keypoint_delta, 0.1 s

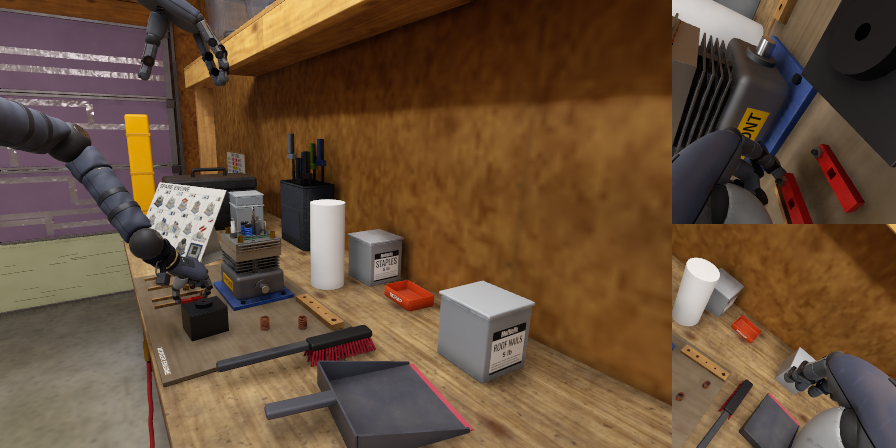R -255 -91 683, 0 100 0, 85 0 53, 96, tips 15 -12 123, 21 106 124, 4 106 125, -13 107 122, -28 104 102. L -390 439 984, -22 91 36, -85 0 -53, 36, tips 15 -11 124, 15 -81 126, 6 -44 69, -10 -40 61, -21 -39 55. Base. Camera 482, 0 23 97, 100 -1 0

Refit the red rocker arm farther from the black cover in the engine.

R500500499 L501461500512500508487499493t501487499i501513499m500500498r500500498l500500498 B500500500
